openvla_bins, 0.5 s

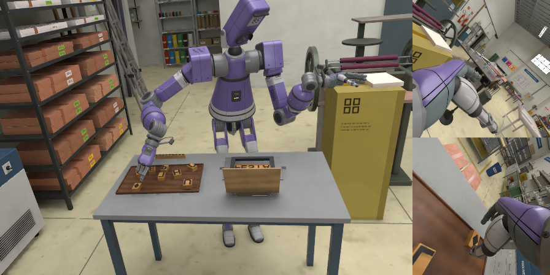R -288 173 1467, -32 83 45, -13 43 -89, 37, tips 15 11 125, 15 82 125, 7 44 74, -10 40 66. L 703 -257 1449, 78 32 -53, -62 43 -65, 96, tips 15 12 123, 21 -106 124, 4 -106 125, -13 -107 122. Base. Camera 820, -9 -90 -42

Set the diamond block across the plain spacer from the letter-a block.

101 150 132 130 121 143 100 128 128 128 128 128 128 128 128 128 128 128 128 128 128 128 128 128 128 255 128 128 128 128 128 128 128 128 128 128 128 128 128 128 128
